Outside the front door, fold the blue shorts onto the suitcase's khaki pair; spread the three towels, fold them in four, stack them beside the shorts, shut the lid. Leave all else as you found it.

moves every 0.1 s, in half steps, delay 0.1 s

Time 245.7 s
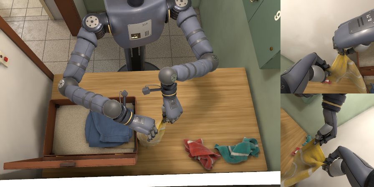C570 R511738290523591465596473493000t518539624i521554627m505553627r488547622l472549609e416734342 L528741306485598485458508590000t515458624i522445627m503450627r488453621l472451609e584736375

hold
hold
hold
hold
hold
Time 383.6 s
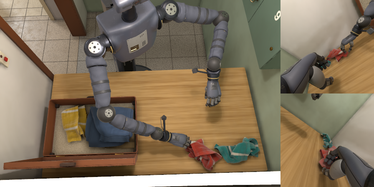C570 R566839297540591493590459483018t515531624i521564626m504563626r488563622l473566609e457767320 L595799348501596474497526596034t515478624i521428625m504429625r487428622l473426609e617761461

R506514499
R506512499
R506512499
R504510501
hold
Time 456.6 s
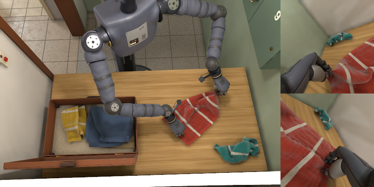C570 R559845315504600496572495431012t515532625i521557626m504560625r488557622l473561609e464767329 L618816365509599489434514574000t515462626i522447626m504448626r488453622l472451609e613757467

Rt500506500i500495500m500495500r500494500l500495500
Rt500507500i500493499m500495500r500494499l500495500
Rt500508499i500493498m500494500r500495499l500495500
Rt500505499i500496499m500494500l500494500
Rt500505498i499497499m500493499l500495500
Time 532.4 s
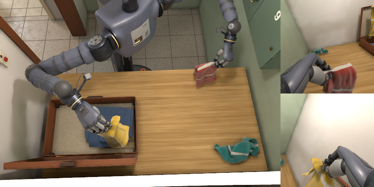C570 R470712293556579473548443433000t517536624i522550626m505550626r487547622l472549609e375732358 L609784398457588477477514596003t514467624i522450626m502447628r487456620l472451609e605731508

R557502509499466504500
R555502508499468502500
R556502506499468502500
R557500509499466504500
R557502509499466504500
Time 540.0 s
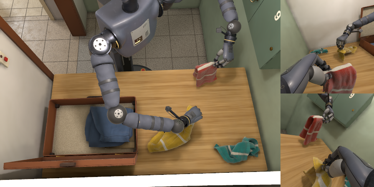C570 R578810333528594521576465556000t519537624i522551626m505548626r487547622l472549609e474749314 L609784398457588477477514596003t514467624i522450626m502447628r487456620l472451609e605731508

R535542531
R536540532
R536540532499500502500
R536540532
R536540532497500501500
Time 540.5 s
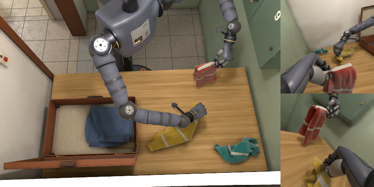C570 R588822342527594520576467556000t519537624i522551626m505548626r487547622l472549609e485756321 L609784398457588477477514596003t514467624i522450626m502447628r487456620l472451609e605731508

R536540532e546520539
R536540532
R536540532499500502500
R538540533
R536538532497500501500
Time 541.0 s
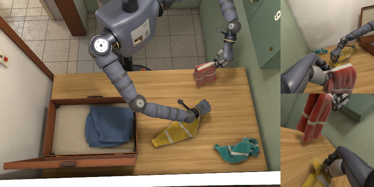C570 R598833350526595519576468556000t519537624i522551626m505548626r487547622l472549609e498763333 L609784398457588477477514596003t514467624i522450626m502447628r487456620l472451609e605731508

R528532526
R519522518
R509510508
R502504504499500502500
hold
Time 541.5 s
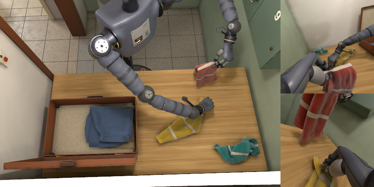C570 R605840356525595518576469557000t519537624i522551626m505548626r487547622l472549609e507767346 L609784399457587477477514596003t514467624i522450626m502447628r487456620l472451609e605731508

R500498500500500500500
hold
R500500500
hold
hold
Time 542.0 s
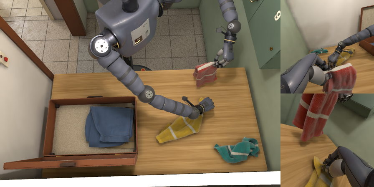C570 R605840356525595518577469556000t519537624i522551626m505548626r487547622l472549609e507767346 L609784398457587477477514596003t514467624i522450626m502447628r487456620l472451609e605731508

hold
hold
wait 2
Rt503544474
R500502500t502537480i497479489m500492494r500503500l499504501
R500504500t498515493i499497497m499507499r500508500l498512501
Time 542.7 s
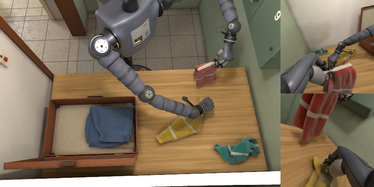C570 R605840356525595518577469556000t519537624i522551626m505548626r487547622l472549609e507767346 L609784398457587477477514596003t514467624i522450626m502447628r487456620l472451609e605731508

R500504500t496492500i499516500m499518500r499518501l499519501
R498504499t496484500i499519500m500523501r500520500l500518500
Rt496481501i499519499m501519500l501511499
R500502500t498488501i500510500m500509500r501509499l501507499
R501502498t500496500i500502499m500501499r500504500l501505499
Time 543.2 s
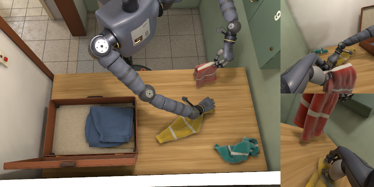C570 R605841356525595518576469557029t515525624i521569626m504570626r487568622l471569610e508768347 L609784398457587477477514596003t514467624i522450626m502447628r487456620l472451609e605731508

Rt500499500m500499500
R500502500i500498500m500499500
hold
hold
hold
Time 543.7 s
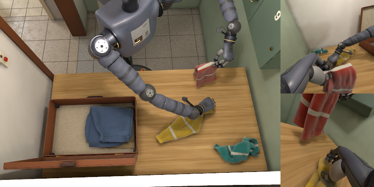C570 R605842356525595518577469556035t515521624i521571625m504572625r487572622l472574609e509768348 L609784398457587477477514596003t514467624i522450626m502447628r488456620l472451609e605731508

Rt500501500e494508501
hold
Rt500501501e494514506
hold
Re496514509
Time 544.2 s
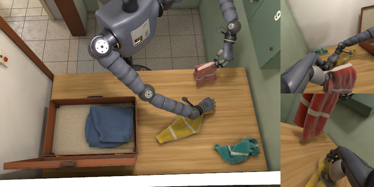C570 R605842356525595518577469556034t515522625i521571625m504572625r487572622l472574609e508770349 L609784398457587477477514596003t514467624i522450626m502447628r488456620l472451609e605731508

R500498500
R498492499e491510499
R498482496e483504486
R495472497t500500499
R493464496
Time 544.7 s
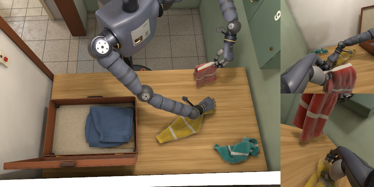C570 R604839356525595518577469557034t515522625i521571625m504572625r487572622l472574609e505772349 L609784399457587477477514596003t514467624i522450626m502447628r488456620l472451609e605731508

R492458497
R491458496
R484458492502506501500
R475458488502514501500
R464458485503520502500
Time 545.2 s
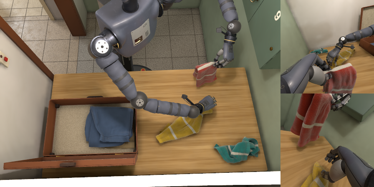C570 R601828354525595518579470554034t515522624i521571625m504572625r487572622l472574609e498770339 L609784399457587477477514596003t514467624i522450626m502447628r488456620l472451609e605731508

R456456483502524504500
R452456482504526505500e439456437
R452456485505526503500
R452456485505526503500
R451454484505526503500
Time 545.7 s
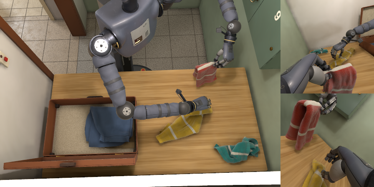C570 R590817349526596514589471534034t515522624i521571625m504572625r487572622l472574609e481762322 L609784398457587477477514596003t514467624i522450626m502447628r487456620l472451609e605731508

R449454483505526503500
R447454481507526504500
R444454479507524504500
R440452479506522502500
R439452480506522502500
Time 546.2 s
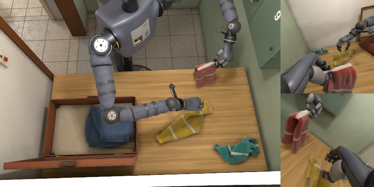C570 R575804344526596512595472511034t515522624i521571625m504572625r487572622l472574609e465755314 L609784398457587477477514596003t514467624i522450626m502447628r487456620l472451609e605731508

R439452480508522503500 Li496527485
R439452480508522503500
R439452480506522502500
R439452480506520502500
R438452477506520502500
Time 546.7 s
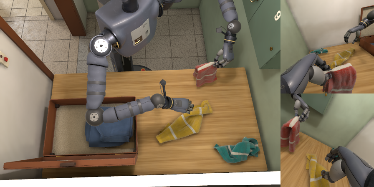C570 R558791338528595512596473489034t515522624i521571625m504572625r487572622l472574609e446752312 L609784398457587477477514596003t514467624i521450626m502447628r488456620l472451609e605731508

R438452477506522502500
R440454481506522502500
R452464485506516502500
R466474489504510501500
R482486495502506501500
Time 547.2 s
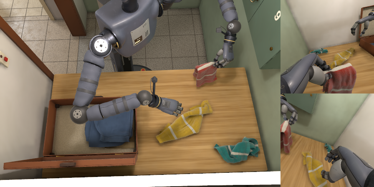C570 R543779333529595512592475471034t515522624i521571625m504572625r487572622l472574609e430745313 L608784398457587477477514596003t514467624i521450626m502447628r488456620l472451609e605731508

hold
hold
hold
hold
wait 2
R498498499t500495500i500505500m500504500r500505500l500504500 L490498493500496500500
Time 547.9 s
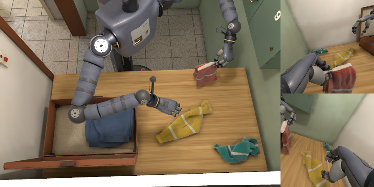C570 R542778333529595512592476469034t515522624i521571625m504572625r487572622l472574609e428744313 L609784398457587477477514596003t514467624i521450626m502447628r488456620l472451609e605731508

R495496497502502501500t500487500i500513500m500513500r500513500l500513500 L477496484499490502500
R491496496503502502500t500483500i500517500m500517500r500515500l501515500 L464494475499486502500
R487496494503502502500r500513500 L456492468500484500500t508453474
R486494493503504502500 L451490465500482500500
R487494494503504502500t500497500l500502499 L451490465499480502500
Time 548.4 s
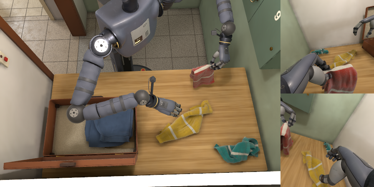C570 R540777332528595513592477467065t515507624i521587626m504587625r487587622l473590609e426743313 L602783393459587473469514594003t513467624i521450626m502447628r487456620l472451609e605731507

R488494497502504504500 L450492466498480503500
R487496494502504504500 L451492465498480503500
R487496494503504502500 L451492465501480503500
R489496495503502502500 L451490465499480502500
R489496498503502502500 L451492465499482502500
